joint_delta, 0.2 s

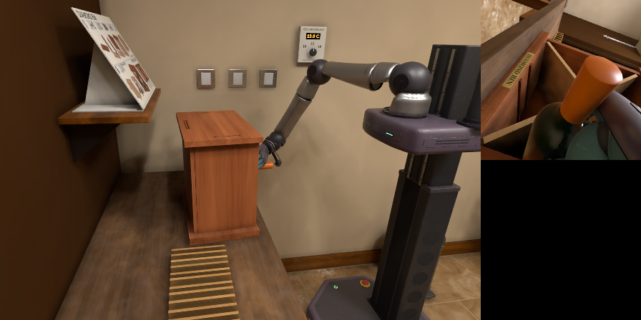R joints 62 91 10 63 65 77 134, 529 -288 129, 94 9 -34, -7 99 8, 67, tips 15 8 124, 22 90 125, 6 90 126, -11 83 122, -26 82 111. Torso joints 844. Base. Camera 756 889 631, -17 -92 -37, -99 17 2

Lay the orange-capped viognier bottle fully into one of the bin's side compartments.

R501517502479500509497485t496549485i497470496m500483498r501497500l499503499 B500500500
